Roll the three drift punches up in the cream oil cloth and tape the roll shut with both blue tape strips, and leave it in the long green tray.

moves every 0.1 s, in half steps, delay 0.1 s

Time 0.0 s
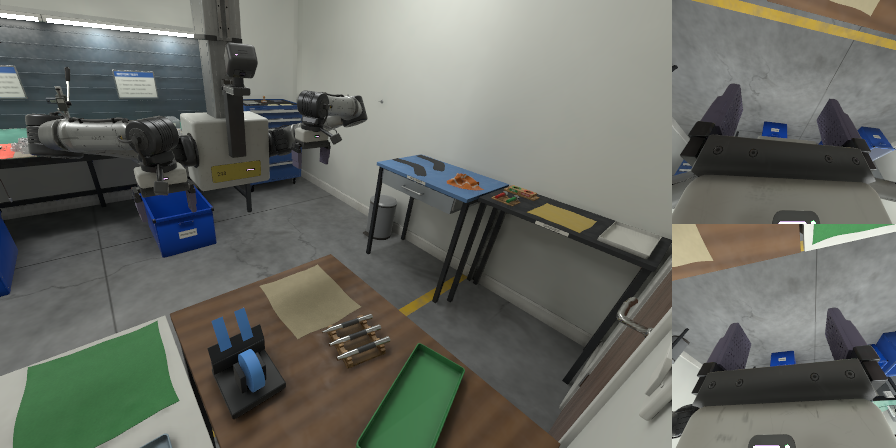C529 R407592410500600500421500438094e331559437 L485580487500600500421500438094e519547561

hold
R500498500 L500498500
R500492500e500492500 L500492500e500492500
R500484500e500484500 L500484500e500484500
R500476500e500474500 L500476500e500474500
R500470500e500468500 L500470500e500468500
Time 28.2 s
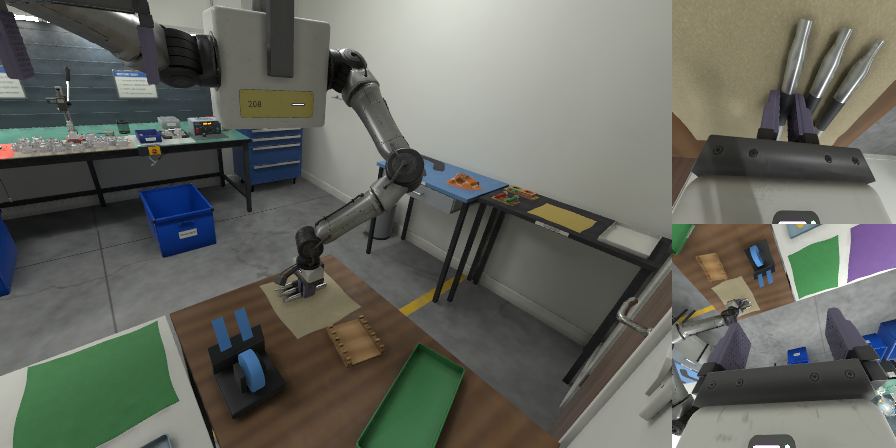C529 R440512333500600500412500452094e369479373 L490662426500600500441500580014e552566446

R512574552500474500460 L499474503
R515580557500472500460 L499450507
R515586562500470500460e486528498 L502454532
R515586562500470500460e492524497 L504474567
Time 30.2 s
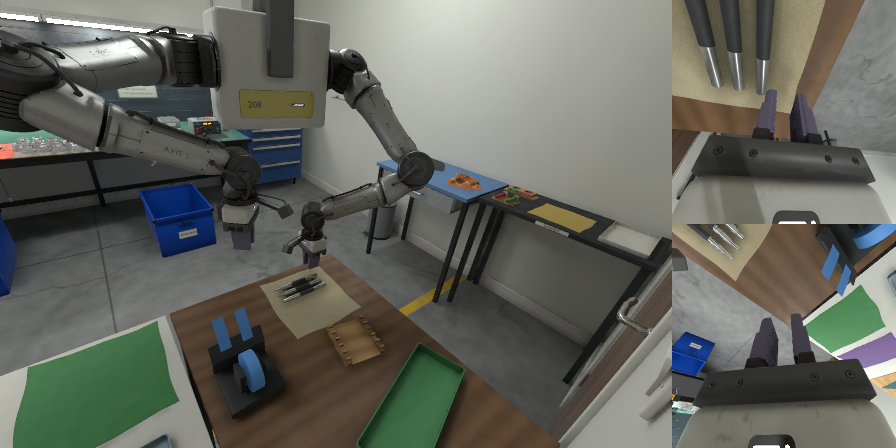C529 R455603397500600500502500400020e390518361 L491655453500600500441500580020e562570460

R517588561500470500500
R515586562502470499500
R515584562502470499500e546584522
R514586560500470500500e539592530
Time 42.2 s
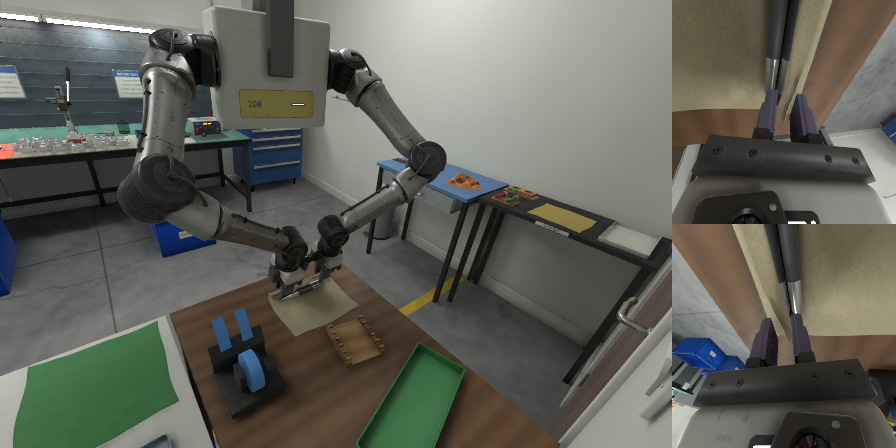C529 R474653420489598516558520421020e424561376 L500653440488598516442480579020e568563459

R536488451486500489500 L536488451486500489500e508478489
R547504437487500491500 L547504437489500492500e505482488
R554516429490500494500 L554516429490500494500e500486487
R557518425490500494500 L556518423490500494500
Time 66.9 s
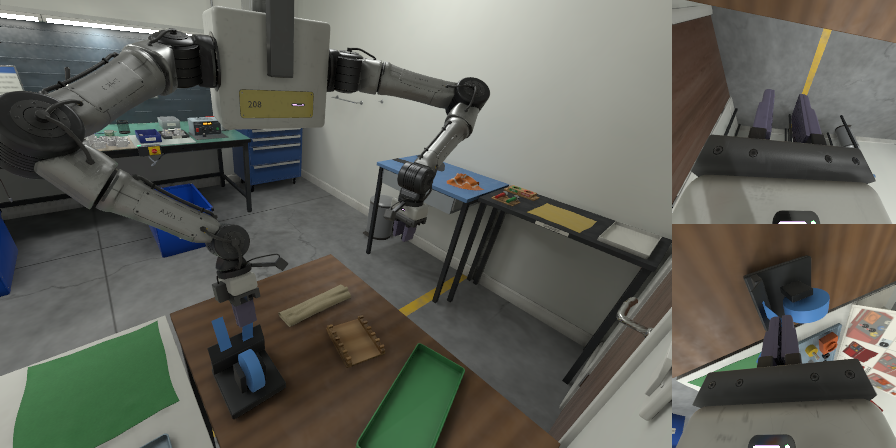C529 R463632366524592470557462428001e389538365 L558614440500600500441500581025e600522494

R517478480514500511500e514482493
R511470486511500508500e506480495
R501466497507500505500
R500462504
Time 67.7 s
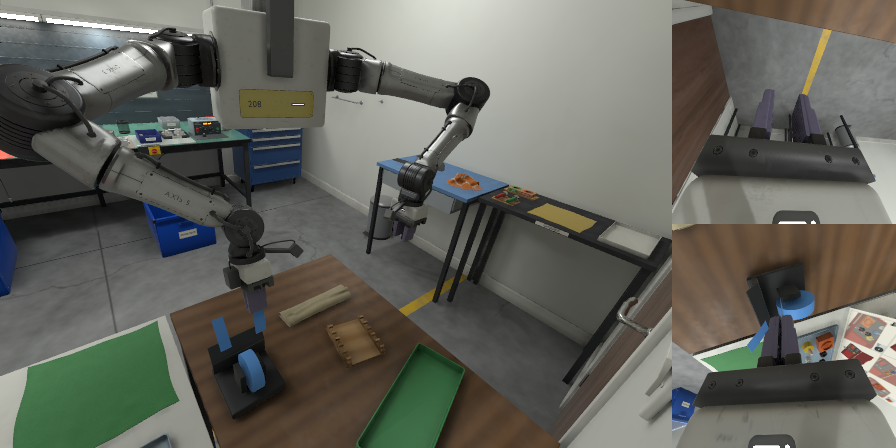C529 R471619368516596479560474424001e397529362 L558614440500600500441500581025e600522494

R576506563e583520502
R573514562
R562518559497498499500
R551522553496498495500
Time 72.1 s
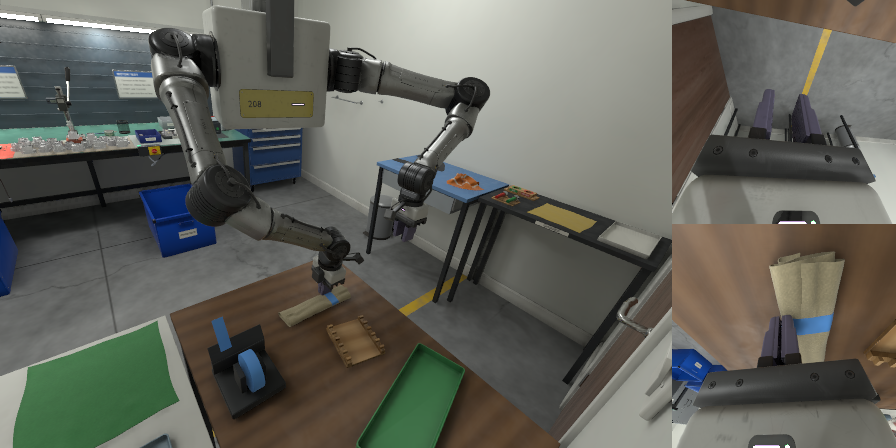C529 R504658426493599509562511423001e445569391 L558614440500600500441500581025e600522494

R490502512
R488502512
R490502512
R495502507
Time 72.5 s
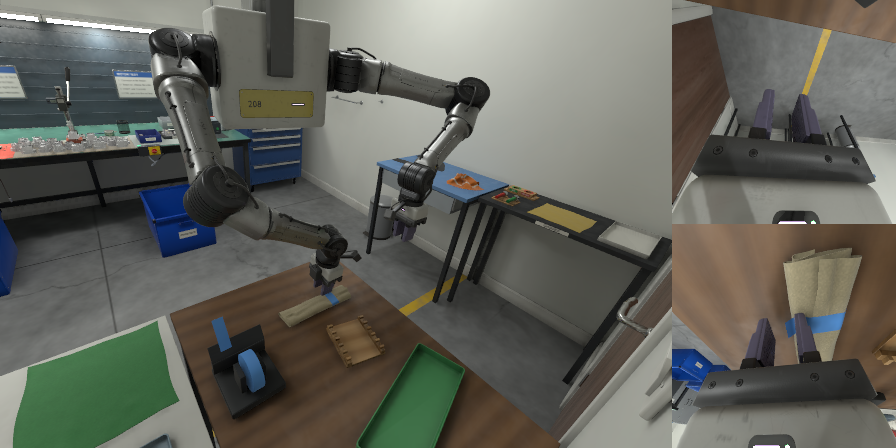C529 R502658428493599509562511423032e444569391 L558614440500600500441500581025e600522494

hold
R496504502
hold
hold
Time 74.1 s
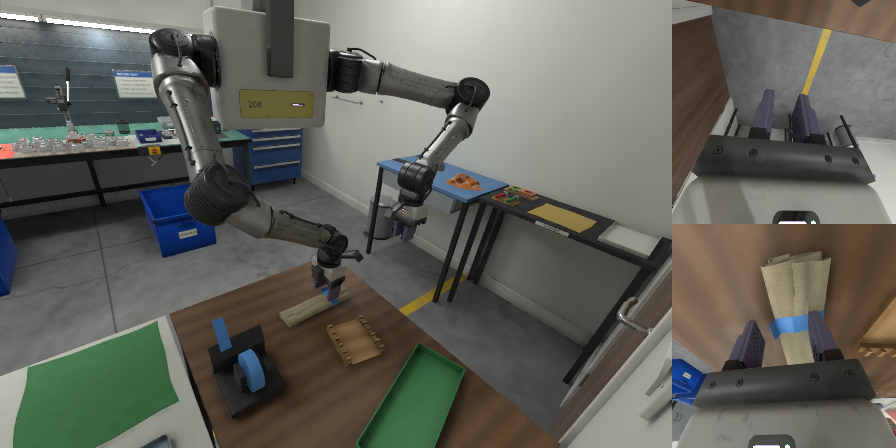C529 R506656423500600500563500422055e445567390 L558614440500600500441500581025e600522494

R512514483
R506532495
R502532499
R500520500
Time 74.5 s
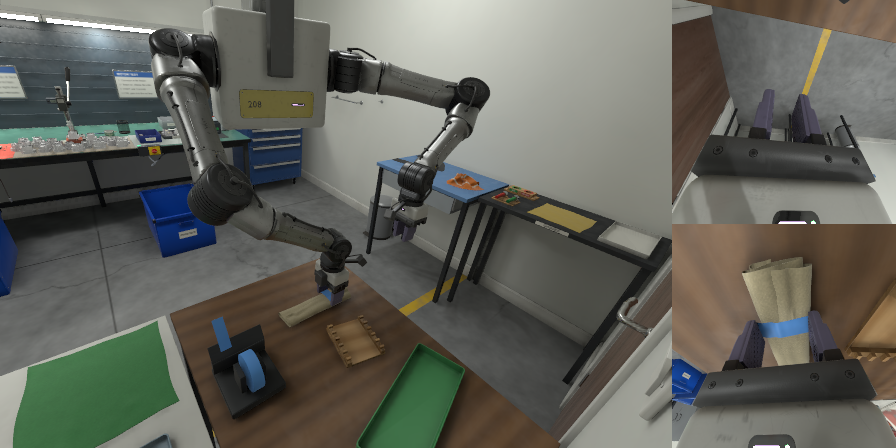C529 R507660421499600500563501422055e446568391 L558614440500600500441500581025e600522494

hold
R498502501499500498497
R498502501500500500496
R498502501500500500509
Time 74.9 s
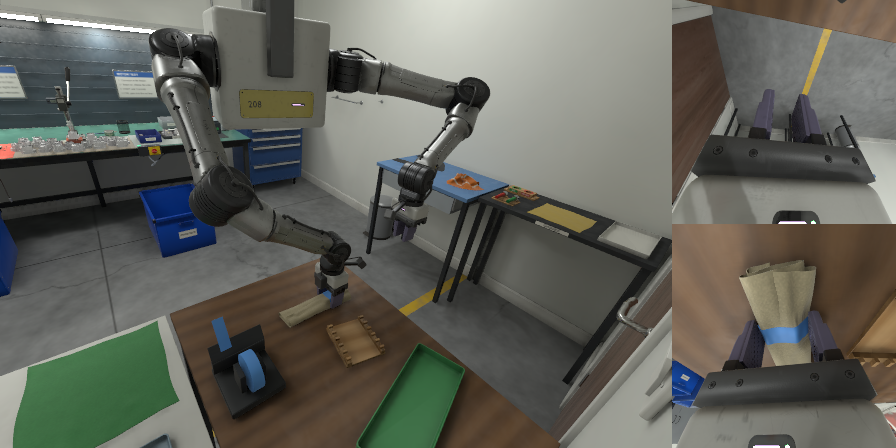C529 R507662421500600500563500422055e446570392 L558614440500600500441500581025e600522494

R500500500
hold
hold
hold
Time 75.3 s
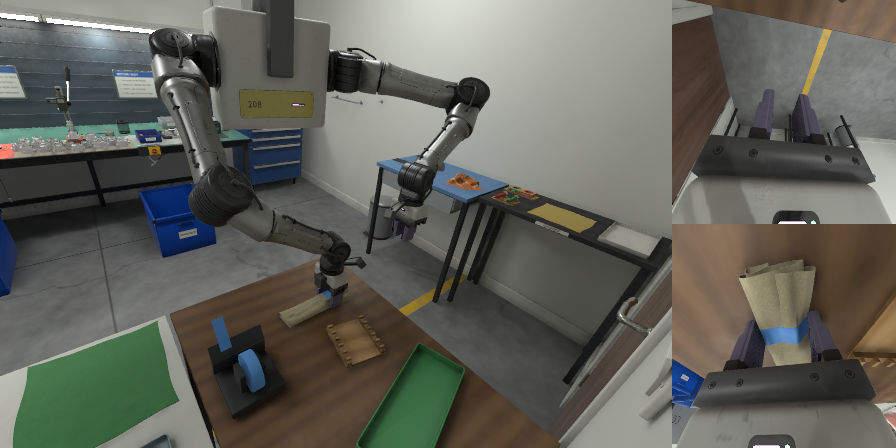C529 R507662421500600500563500422054e446570392 L558614440500600500441500581025e600522494

hold
hold
R500500500500500500490
hold
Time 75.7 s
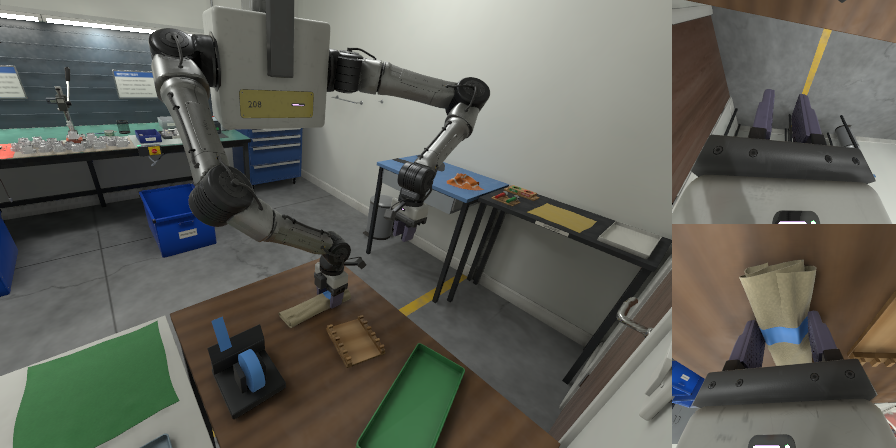C529 R507662421500600500563500422054e446570392 L558614440500600500441500581025e600522494

hold
hold
hold
hold
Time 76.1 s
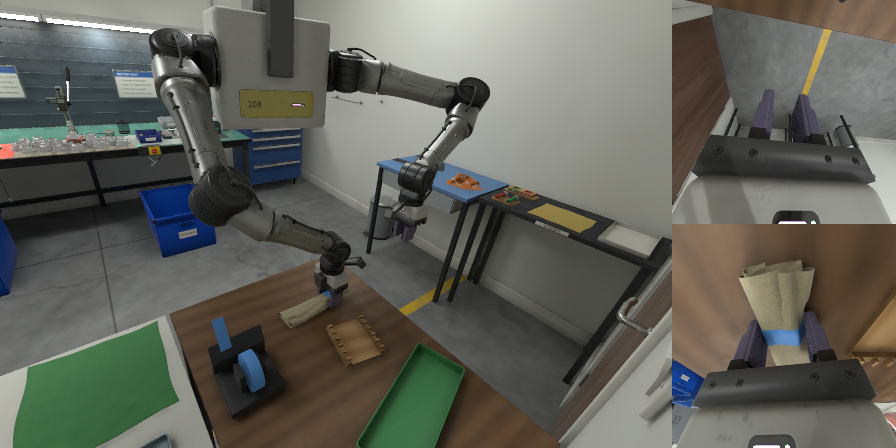C529 R507661421500600500563500422047e446569392 L558614440500600500441500581025e600522494

hold
hold
R499502503500500500515
hold
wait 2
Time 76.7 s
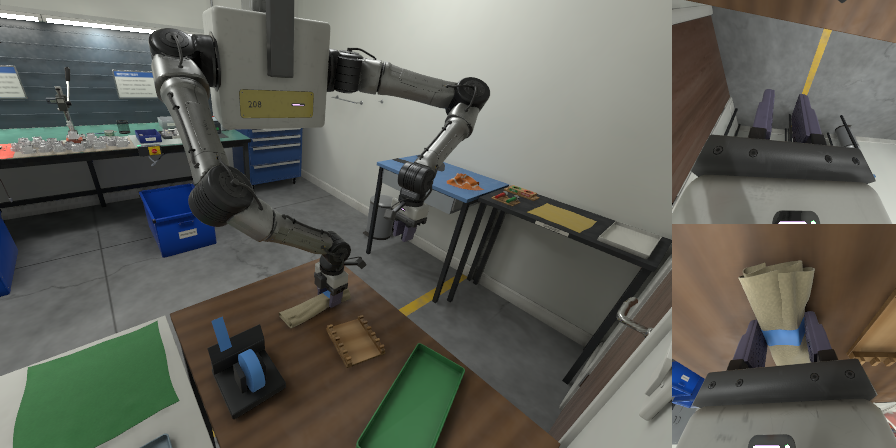C529 R507662421500600500563500422052e446570392 L558614440500600500441500581025e600522494

hold
hold
R501490497
R502472499
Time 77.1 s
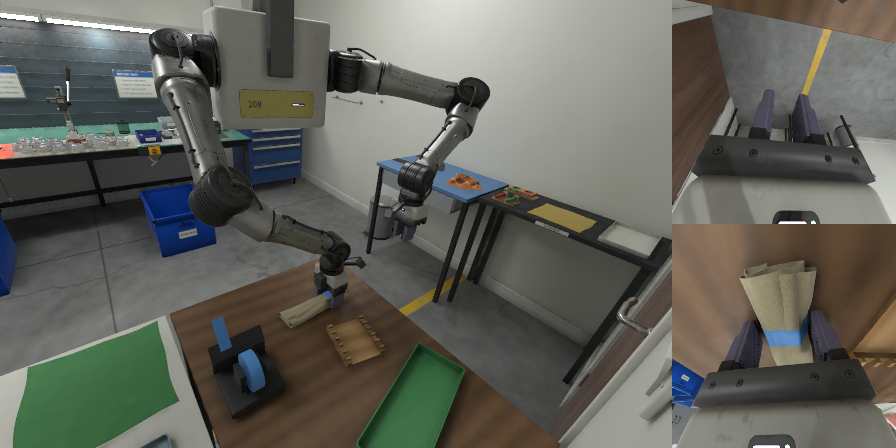C529 R507662421500600500563500422062e446570393 L558614440500600500441500581025e600522494

R498454496e500470473
R493438495
R478434482494500496500
R453442463483500488500
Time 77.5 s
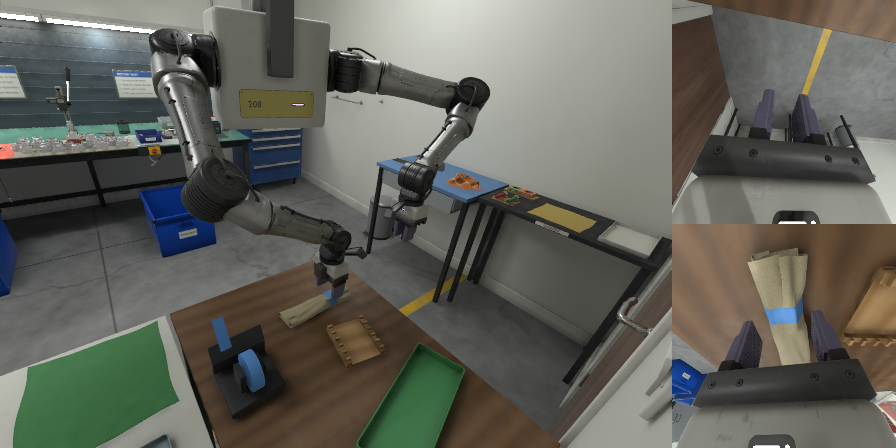C529 R506649420502600498563497422062e444562385 L559614440500600500441500581025e600522494

R431452445475500481500
R418458438471500477500
R417460436471500477500
R417460436471500477500e400472460
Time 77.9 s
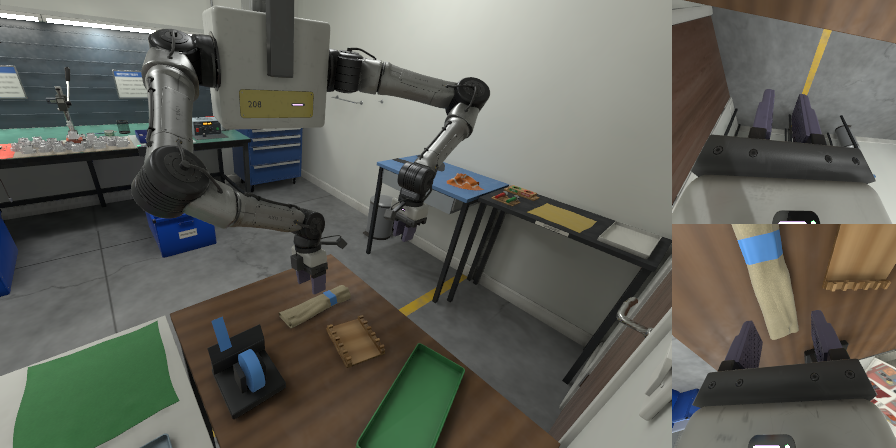C529 R490639407517596478560472425062e425555373 L558614440500600500441500581025e600522494

R417460436471500477500e397472468
R416460434471502477500e393474477
R417464436473502477500
R418470438475500481500e374490502
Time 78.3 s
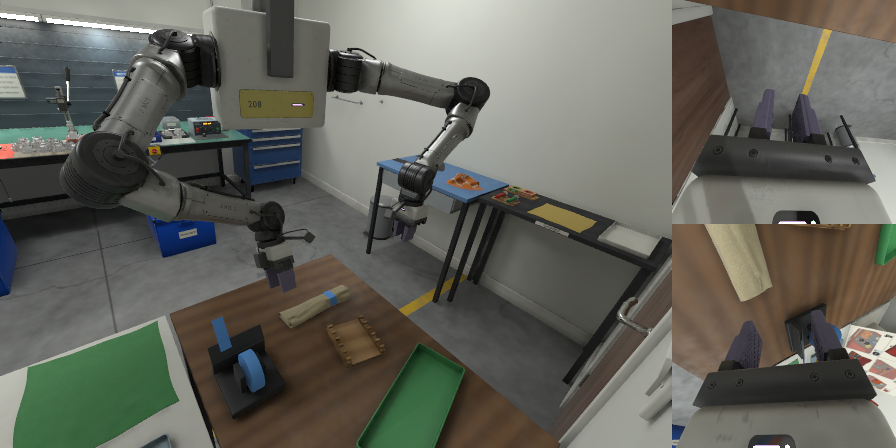C529 R474631395531587461554450432062e409551368 L558614440500600500441500581025e600522494

R421478439480500486500e377488509
R424490440
R428496440e408470512
R431500440e407474519
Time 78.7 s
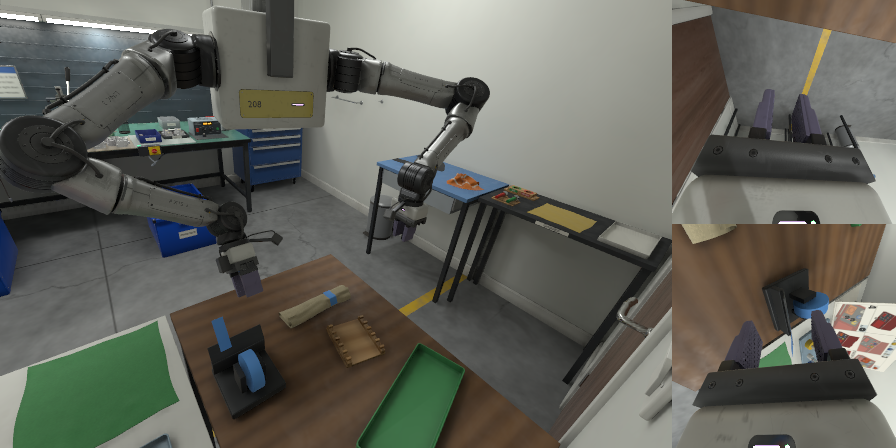C529 R458627382538579452549439438062e384547369 L558614440500600500441500581025e600522494

R433504446
R441504453
R460502464
R480500483
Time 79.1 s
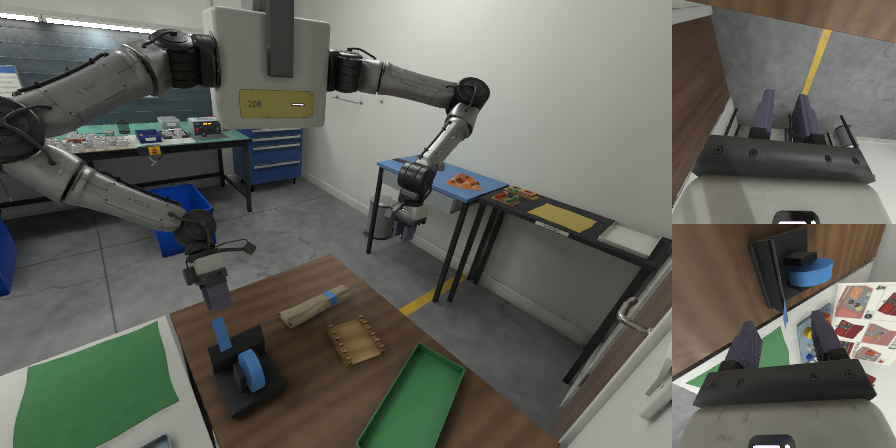C529 R445628371538579452549439438062e367541373 L558614440500600500441500581025e600522494

hold
hold
hold
hold
R505512493500500500462
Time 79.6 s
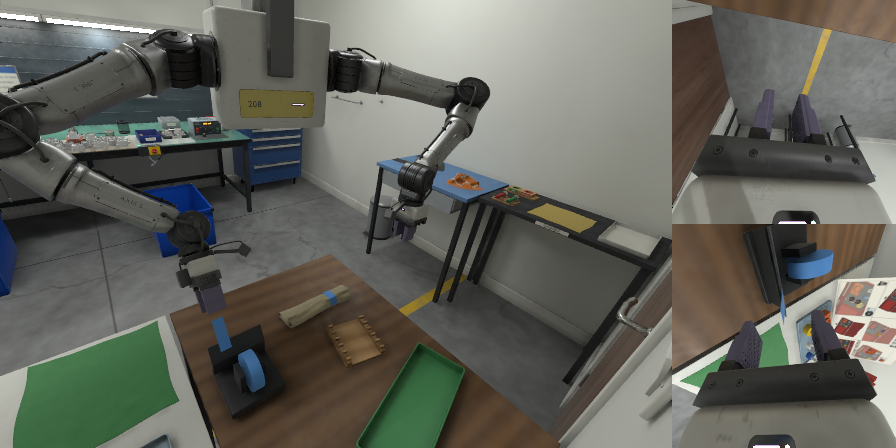C529 R443628370538579452549439438062e365540374 L558614440500600500441500581025e600522494

R512524488
R514528484
R514526487
R506516490
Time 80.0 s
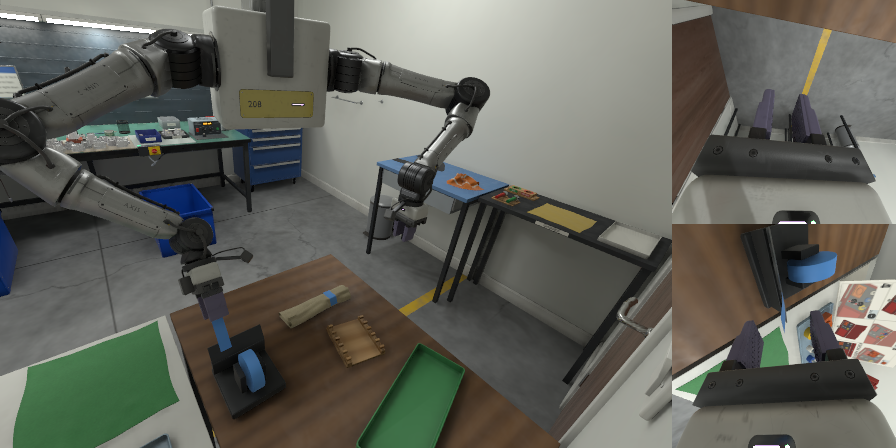C529 R446632368538579452549439438050e369543373 L558614440500600500441500581025e600522494

hold
hold
hold
hold
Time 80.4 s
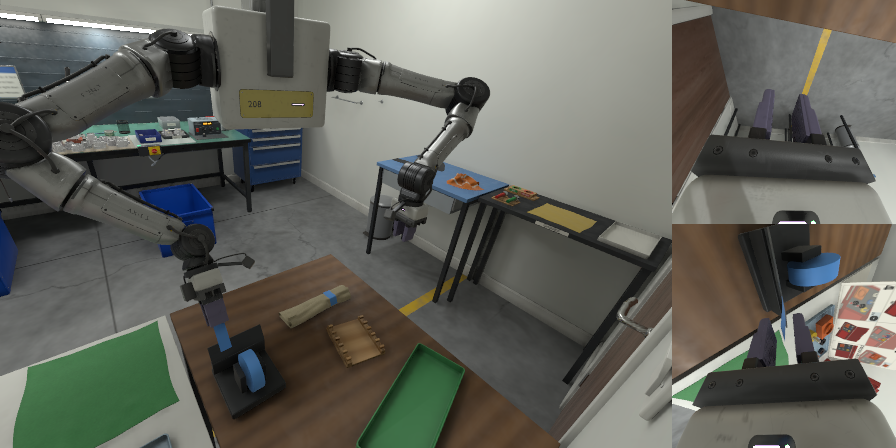C529 R446634367538579452549439438024e369543373 L558614440500600500441500581025e600522494

hold
R500500500500500500476
hold
hold
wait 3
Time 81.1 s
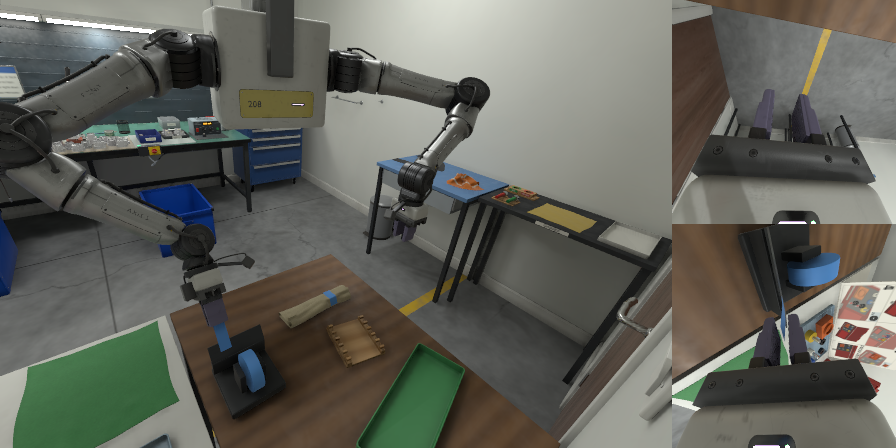C529 R446634367538579452549439438005e369543373 L558614440500600500441500581025e600522494

hold
hold
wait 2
R508494489507500505500
R516488479514500511500
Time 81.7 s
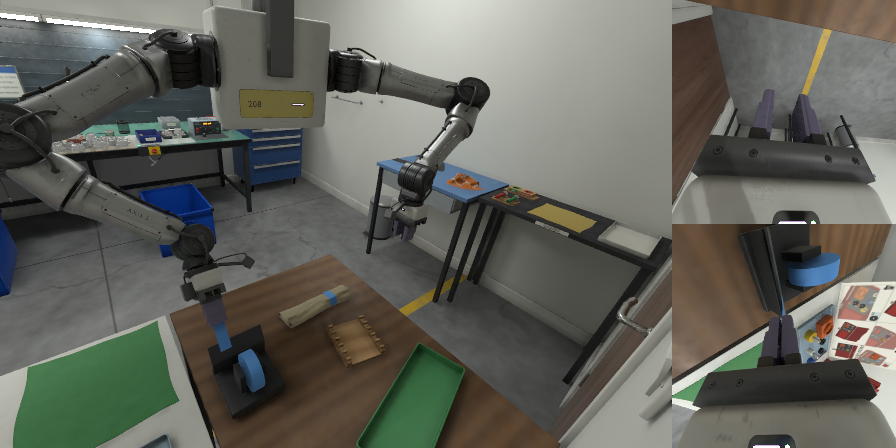C529 R446634367538580453549439438001e370542372 L558614440500600500441500581025e600522494

R522486472518500514500
R521490474519500515500
R521492474519500515500e537474480
R523494473519500515500e538478481
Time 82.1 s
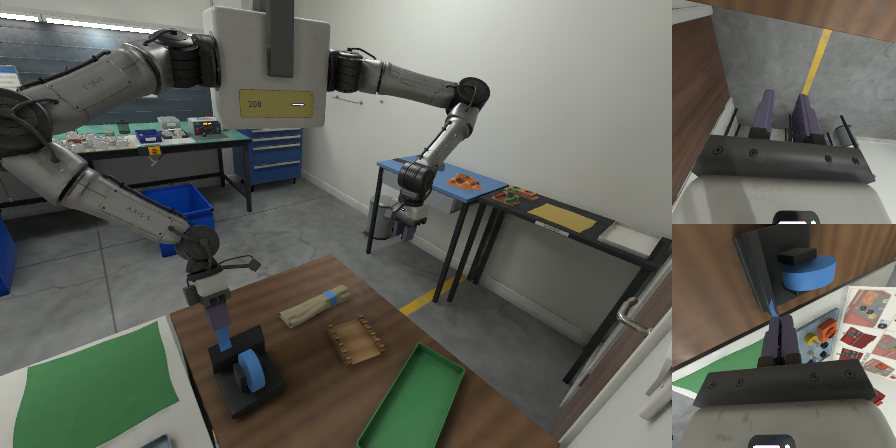C529 R450632361529588463555453431001e378536367 L558614440500600500441500581025e600522494

R523492471518500514500e537480484
R522486472518500514500e531482487
R514482482514500511500
R510474488511500508500
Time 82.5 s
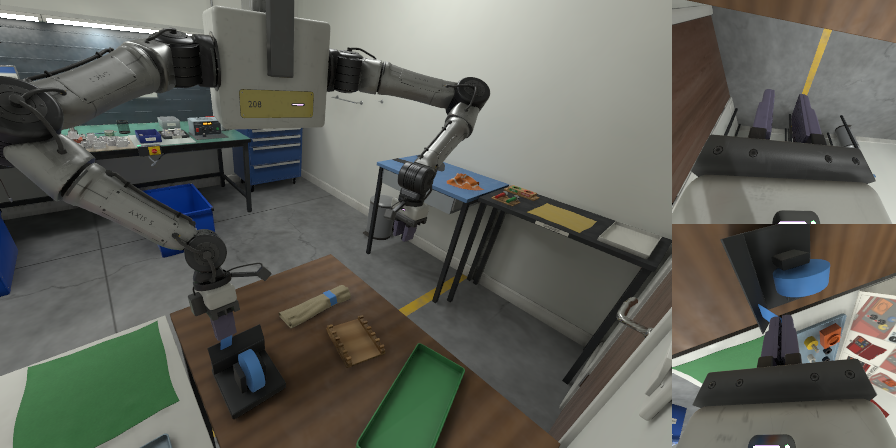C529 R455630356520595476559469426001e385532364 L558614440500600500441500581025e600523494

R502466495507500505500
R501464502504500505500
R508462516
R523464529
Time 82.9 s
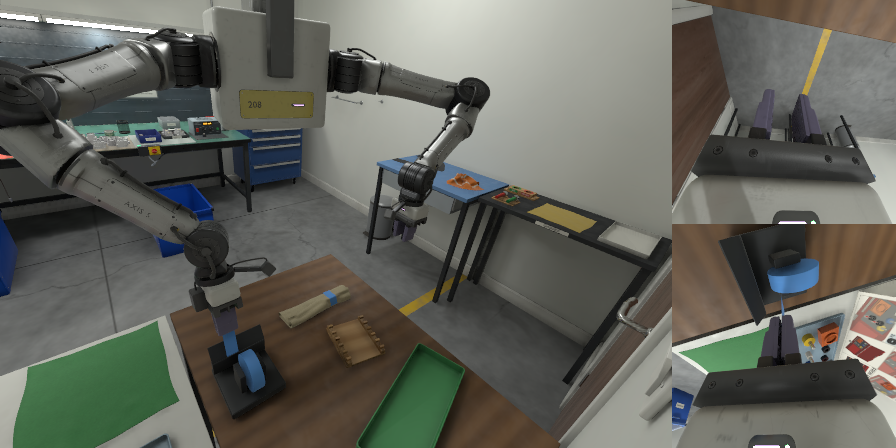C529 R456623355516597480560474424001e385526363 L558614440500600500441500581025e600523494

R548476543
R568492553
R576506560e575524494
R571514563e577526498
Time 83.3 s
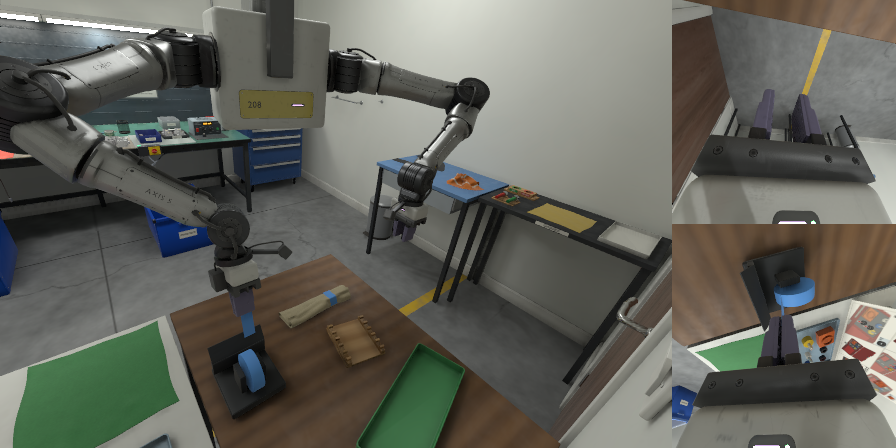C529 R467619365516597480560474424001e395529362 L558614440500600500441500581025e600522494

R560520558496500497500e563530502
R548526552493500495500
R538532550492500493500
R534536550492500493500
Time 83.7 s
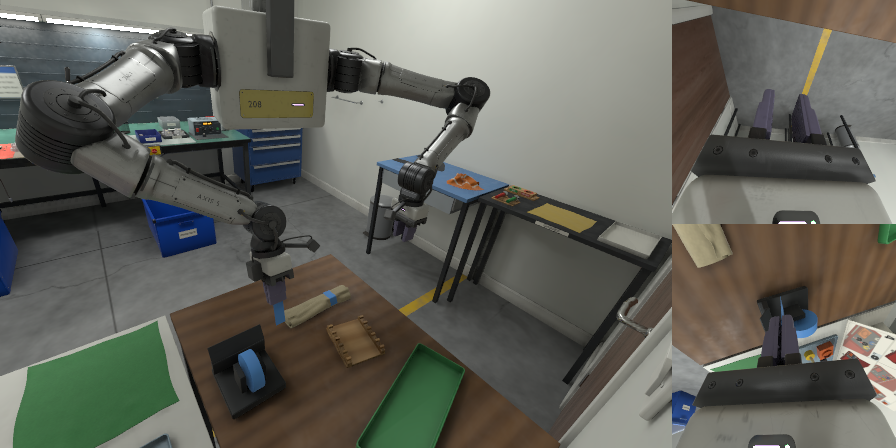C529 R478622376518596477560471425001e405534362 L558614440500600500441500581025e600522494

R531540549492500493500
R528542549492498493500
R526542549492498493500
R526542549492500493500
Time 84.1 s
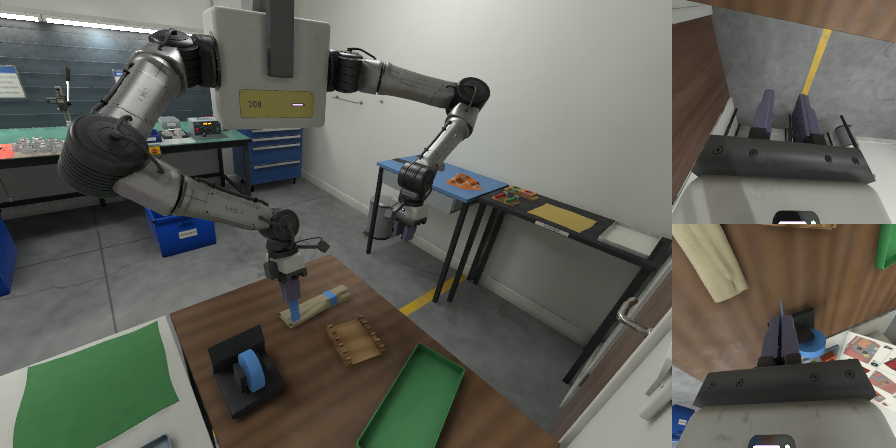C529 R485631386523593472558464427001e413545366 L558614440500600500441500581025e600522494

R526542549492500493500
R526542548493500495500e537546531
R523540547493500495500e537542531
R522534540493500495500
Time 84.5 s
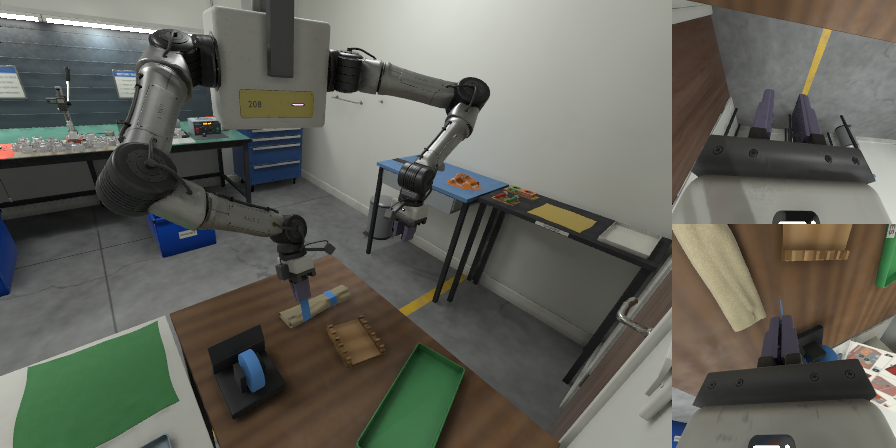C529 R491641398527590466556456430001e422558374 L558614440500600500441500581025e600522494

R512520525
R504506507
hold
R499500498
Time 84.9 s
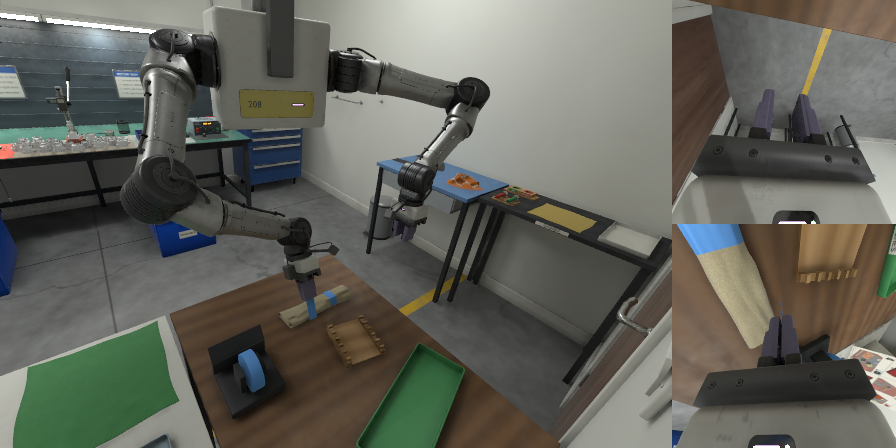C529 R493645402529588464555453431001e424562377 L558614440500600500441500581025e600522494

hold
hold
hold
R490508512
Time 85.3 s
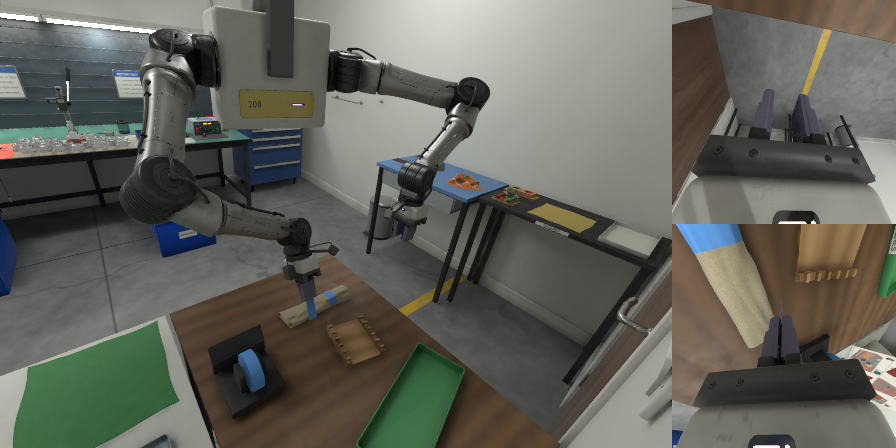C529 R493645402529589464555454431001e424562377 L558614440500600500441500581025e600522494

R481516525500502500500
R474524533504502503500
R477526529507502505500
R482530522515500513500
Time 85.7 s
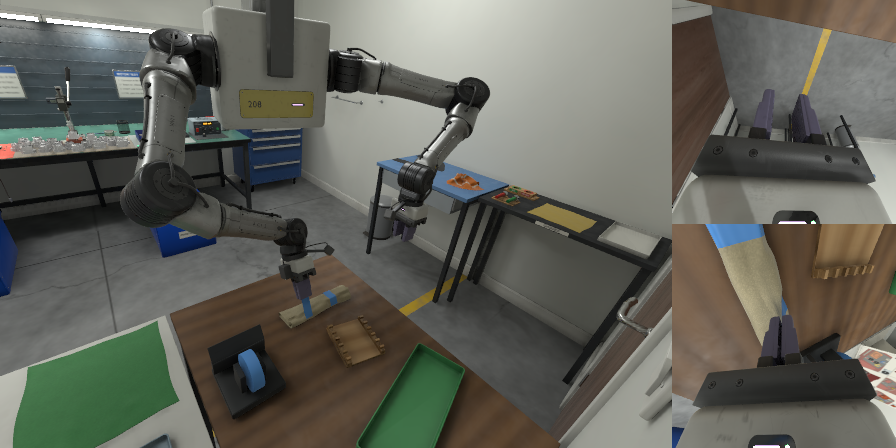C529 R489648407528590465555455430001e423565378 L558614440500600500441500581025e600522494

R486532518522500518500
R491528513526500521500
R493522508528500522500e520486495
R495516504529500523500
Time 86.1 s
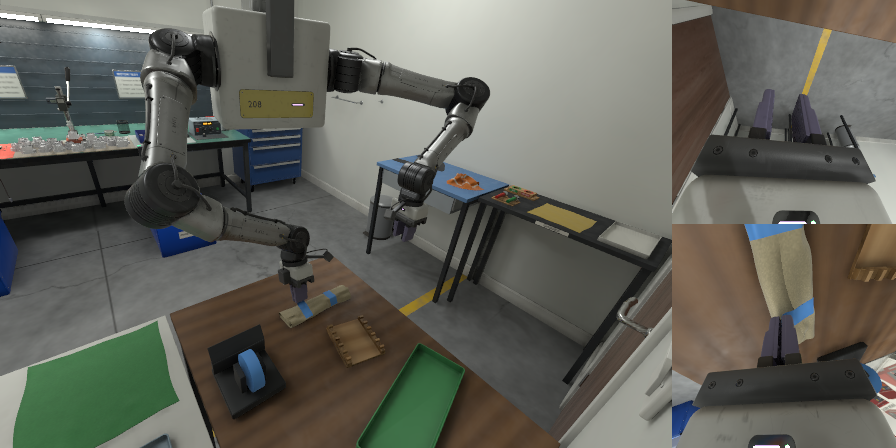C529 R487655411515597480560475424001e423566380 L558614440500600500441500581025e600522494

R498510501529500523500
R501508502528500522500
R498510501528500520500
R500512500520500514500
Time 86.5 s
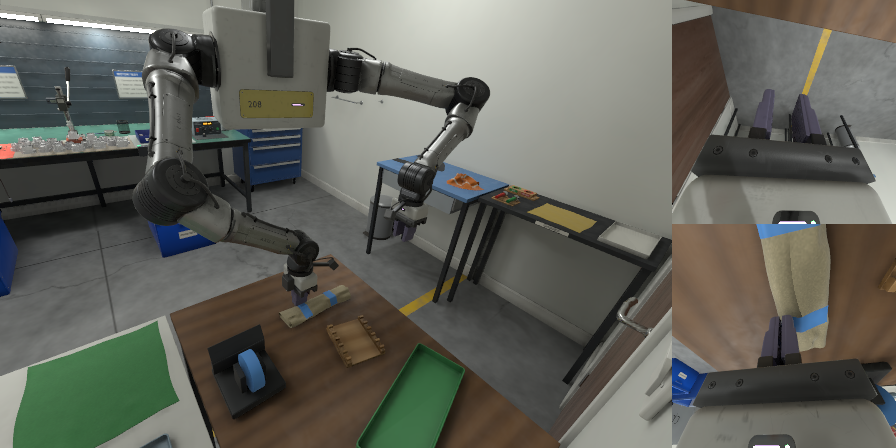C529 R486657411497600503562504421001e429563379 L558614440500600500441500581025e600522494

R500512500511500508500
hold
hold
hold
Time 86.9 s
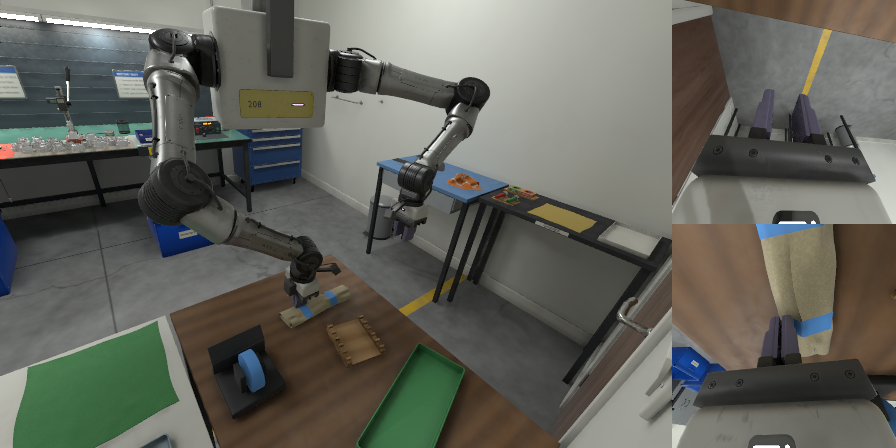C529 R486659411494599508562510422001e430563380 L558614440500600500441500581025e600522494

hold
R497504504500500500535
R495504507
R492504511
R489502514
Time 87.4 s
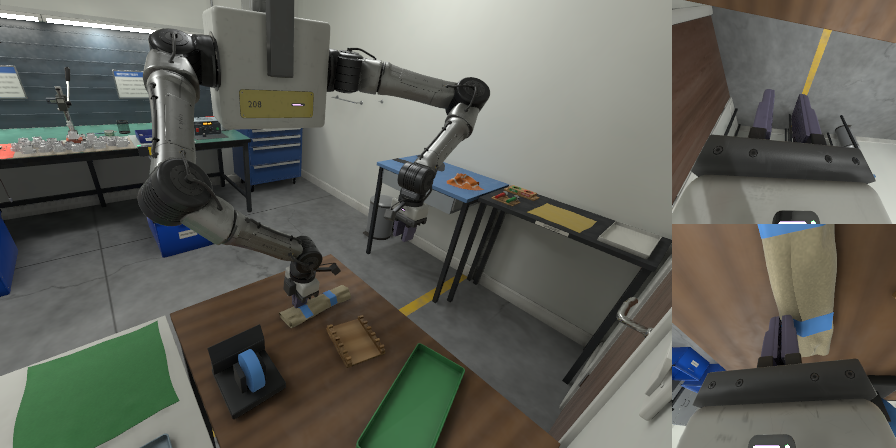C529 R486659412494599508562510422001e429564380 L558614440500600500441500581025e600522494

R487502515
R487502515
R492502511
hold
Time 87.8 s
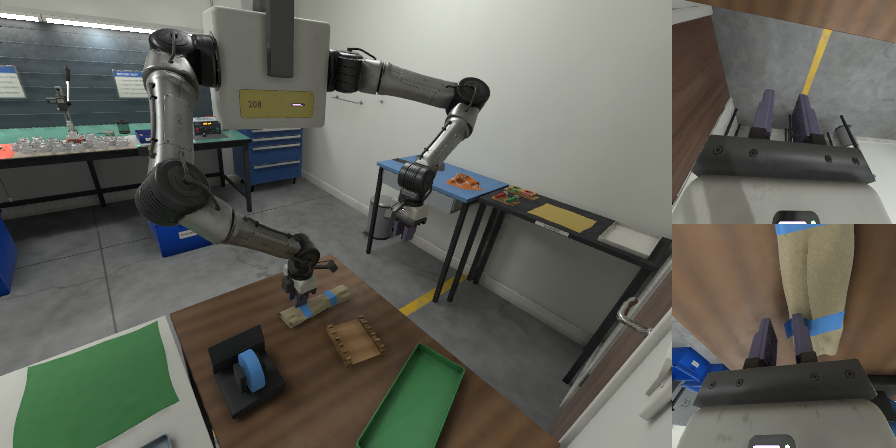C529 R484658414494599508562510422027e428564379 L558614440500600500441500581025e600522494

R496504502
hold
hold
R501492497498500501519
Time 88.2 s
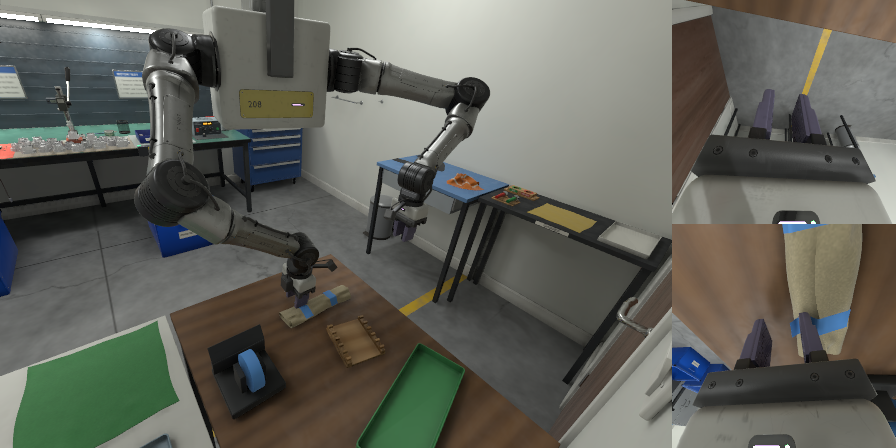C529 R484658414494599508562510422036e428564379 L558614440500600500441500581025e600522494

R505482493495500498500
R514488482489502492500e505488493
R519502475486502489500
R514514482
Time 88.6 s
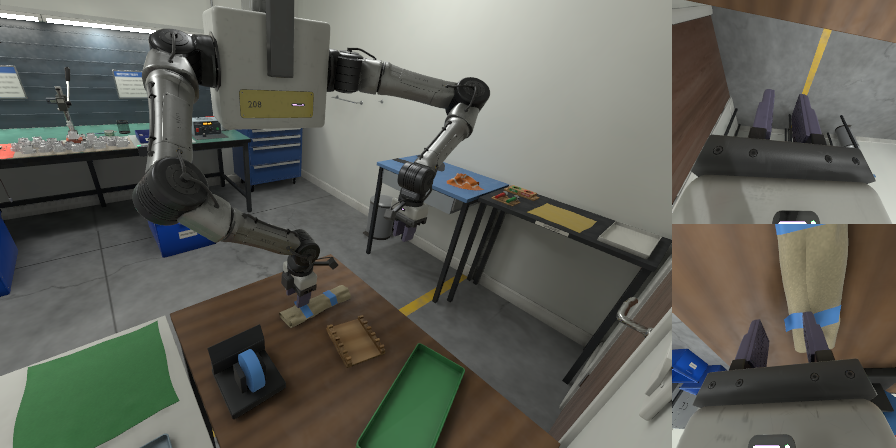C529 R486656412498600503561504421053e429562378 L558614440500600500441500581025e600522494

R504520494496500497500
R500516500
R502504499
R505486493
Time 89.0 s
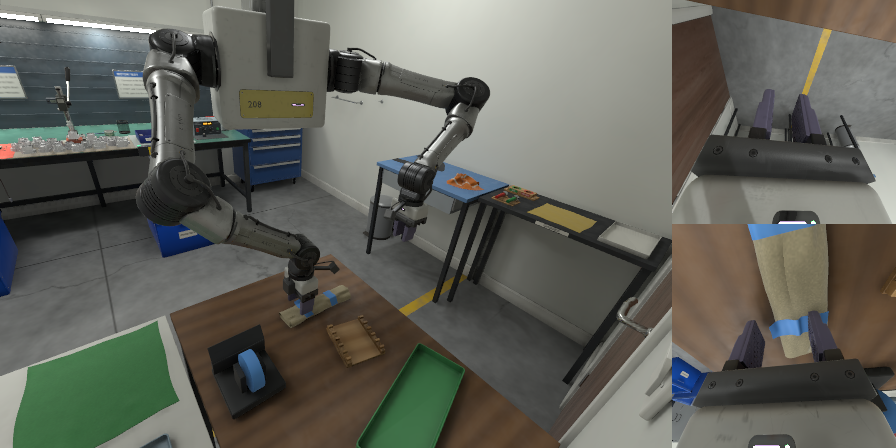C529 R487659410500600500561500421055e429563379 L558614440500600500441500581025e600522494

R511474486
R514488482
R513512485
R508530494
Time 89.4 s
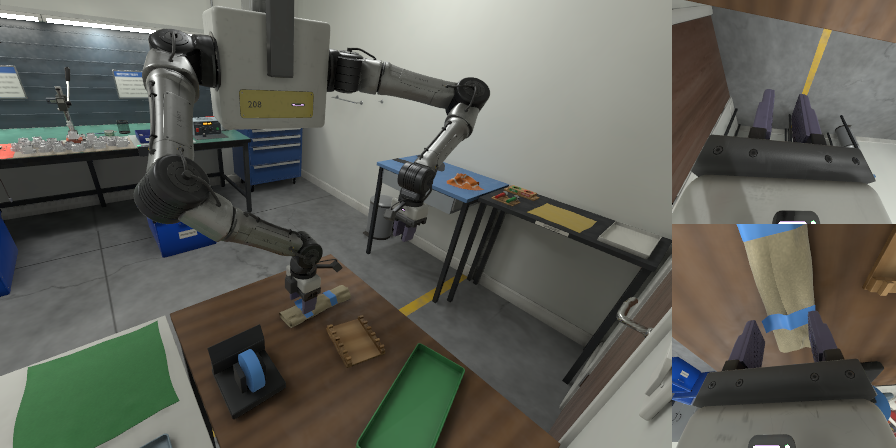C529 R489656407500600500561500421055e430562379 L558614440500600500441500581025e600522494

R504532498
R499522498
hold
hold
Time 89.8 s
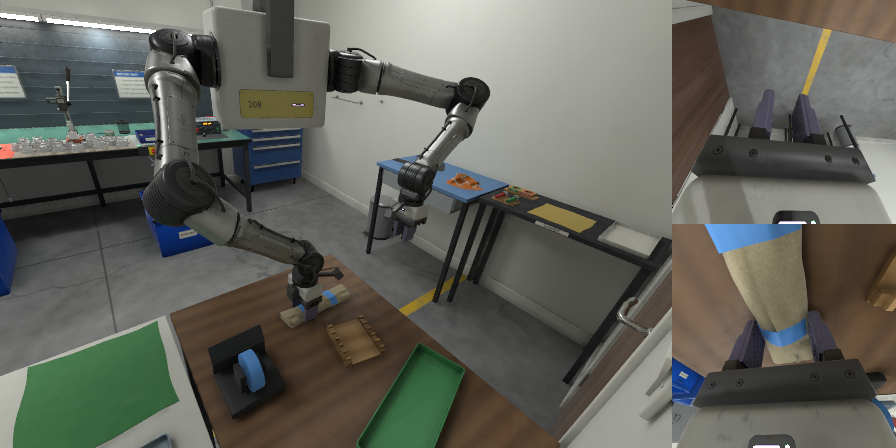C529 R490662407500600500561500421055e431565381 L558614440500600500441500581025e600522494

hold
R500500500500500500490
hold
hold
hold
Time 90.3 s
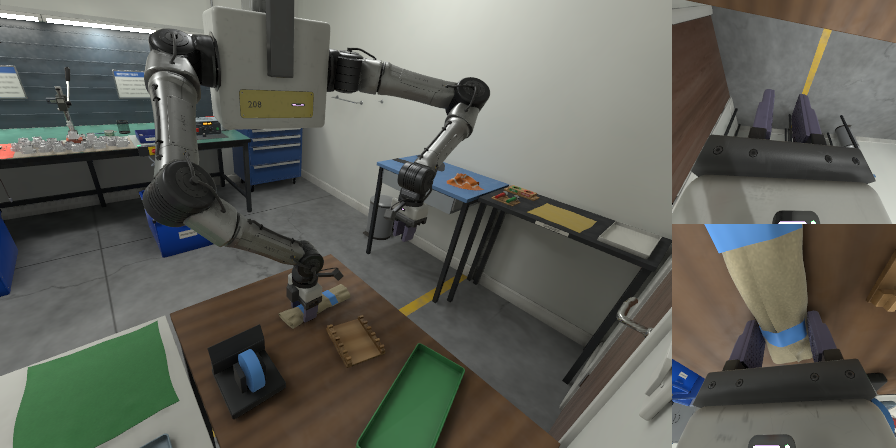C529 R490662407500600500561500421048e431565381 L558614440500600500441500581025e600522494

hold
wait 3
R502500499500500500524
hold
hold
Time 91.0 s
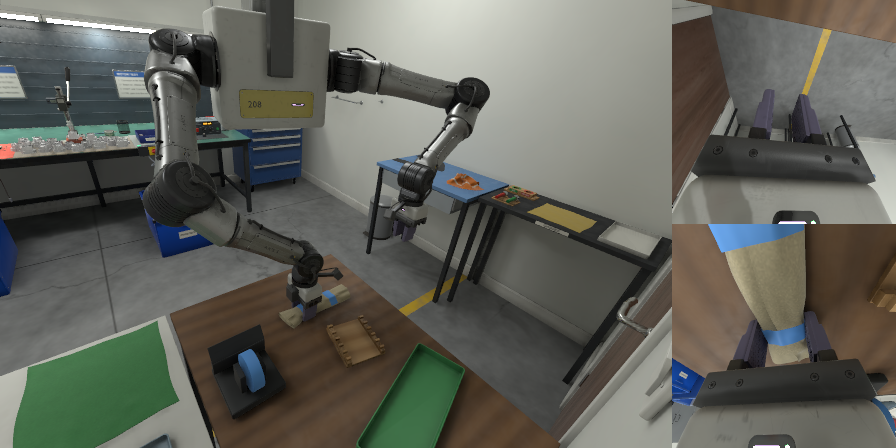C529 R490662407500600500561500421048e431565381 L558614440500600500441500581025e600522494

hold
hold
hold
hold
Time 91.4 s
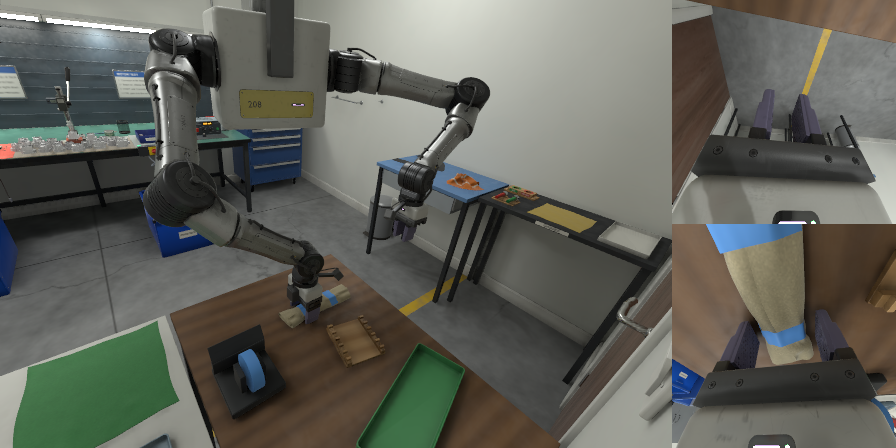C529 R490662407500600500561500421072e431565381 L558614440500600500441500581025e600522494

hold
R500492500
R500472500
R510462506
R525468519e523484497
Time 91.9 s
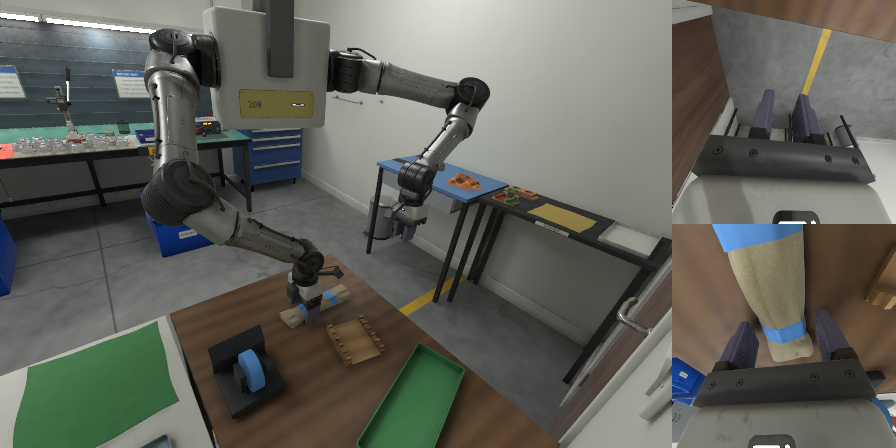C529 R490659407500600500562500421072e431563380 L558614440500600500441500581025e600522494

R539480530
R543488533
R533494526
R516498514
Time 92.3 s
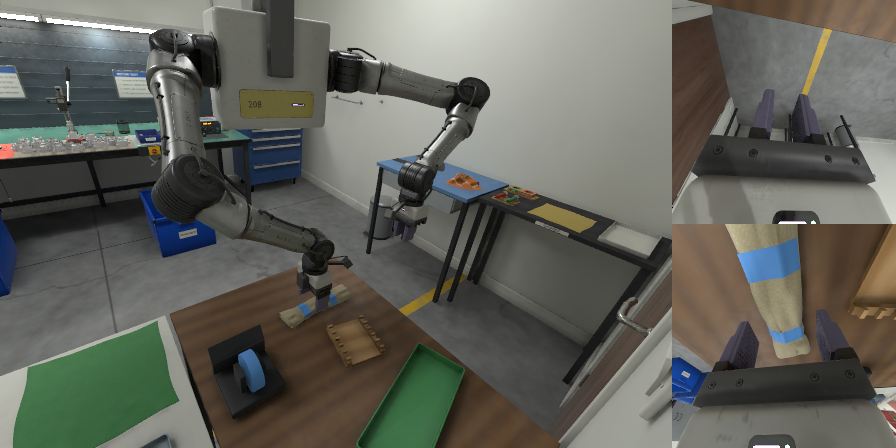C529 R498654413500600500561500421072e438562382 L558614440500600500441500581025e600522494

hold
hold
hold
hold
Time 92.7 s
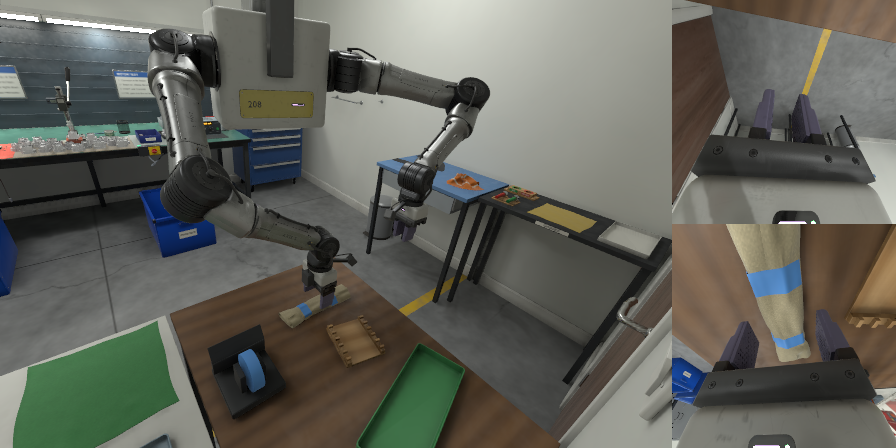C529 R499654414500600500561500421072e439562382 L558614440500600500441500581025e600522494

R498518501
R499534503
R499540503
R498534501
